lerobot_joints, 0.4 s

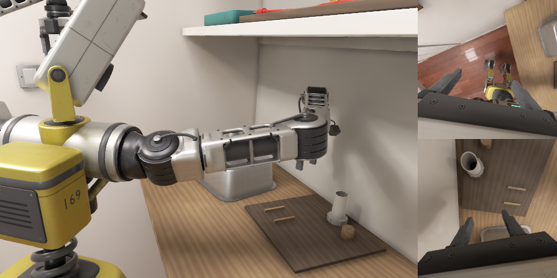R joints 117 73 -113 71 -83 96 -57, 434 -533 1015, 0 1 -100, -81 59 0, 63. L joints -13 146 50 82 146 -113 37, 333 228 1318, 0 0 -100, 0 -100 0, 110. Torso joints 398. Base. Camera -468 -459 1388, 91 25 -33, 26 -96 1
{"right_j1.pos": 117.1, "right_j2.pos": 72.6, "right_j3.pos": -112.6, "right_j4.pos": 71.2, "right_j5.pos": -83.3, "right_j6.pos": 95.7, "right_j7.pos": -56.8, "right_grip.pos": 57, "left_j1.pos": -12.6, "left_j2.pos": 146.5, "left_j3.pos": 49.9, "left_j4.pos": 81.5, "left_j5.pos": 146.1, "left_j6.pos": -112.8, "left_j7.pos": 36.7, "left_grip.pos": 100, "t1.pos": 397.7, "forward.pos": 0.0, "left.pos": 0.0, "turn_left.pos": 0.0}

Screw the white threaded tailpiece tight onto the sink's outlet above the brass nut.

{"right_j1.pos": 116.2, "right_j2.pos": 76.1, "right_j3.pos": -111.8, "right_j4.pos": 69.5, "right_j5.pos": -85.5, "right_j6.pos": 95.2, "right_j7.pos": -79.2, "right_grip.pos": 54, "left_j1.pos": -12.6, "left_j2.pos": 146.5, "left_j3.pos": 49.9, "left_j4.pos": 81.5, "left_j5.pos": 146.1, "left_j6.pos": -112.8, "left_j7.pos": 36.7, "left_grip.pos": 100, "t1.pos": 397.7, "forward.pos": 0.0, "left.pos": 0.1, "turn_left.pos": 0.0}
